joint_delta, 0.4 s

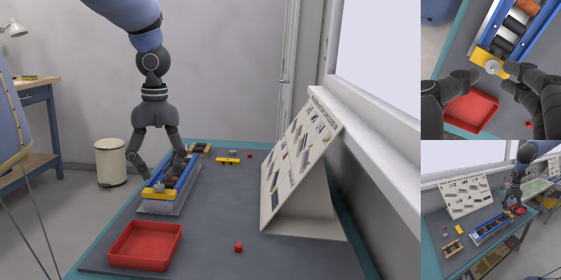R joints 119 40 -115 128 -73 14 161, 599 -179 124, 0 0 -100, 97 24 0, 30, tips 0 -27 177, 15 26 178, -15 26 178. Torso joints 582. Base. Camera 665 -941 442, 8 95 -30, 100 -8 1

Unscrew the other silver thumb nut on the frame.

R496501500499501497509501t500500500i500500500m500500500
